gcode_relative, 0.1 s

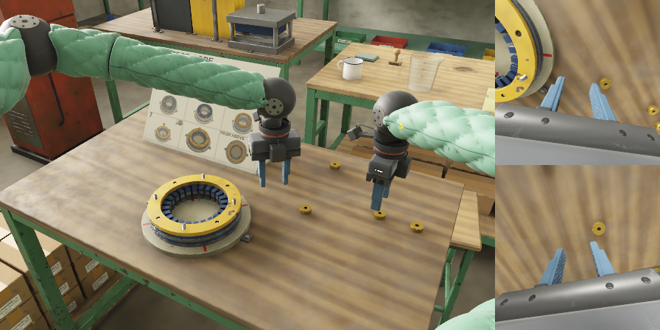R 821 -290 97, 0 0 -100, 99 -13 0, 43. L 790 -49 98, -1 0 -100, 57 -82 -1, 43. Base. Camera 50 -356 677, 74 38 -56, 43 -90 -3

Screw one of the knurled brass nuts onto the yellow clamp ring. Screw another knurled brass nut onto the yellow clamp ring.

T1 G91 G1 X10.4 Y-22.6 Z-10.9 A0.0 B0.0 C6.1 S43.1
T2 G91 G1 X7.4 Y-18.5 Z-10.2 A0.0 B0.1 C2.8 S43.1
